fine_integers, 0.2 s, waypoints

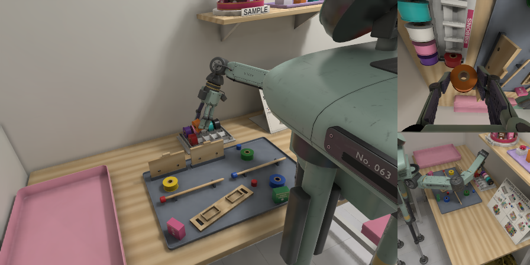R 793 123 141, -9 44 -90, -98 -19 0, 54. Base. Camera -148 392 668, 83 -23 -51, -30 -95 -7
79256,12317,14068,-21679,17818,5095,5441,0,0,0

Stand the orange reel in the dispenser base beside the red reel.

81367,11027,13568,-19974,17620,6374,4417,-15,-18,-1
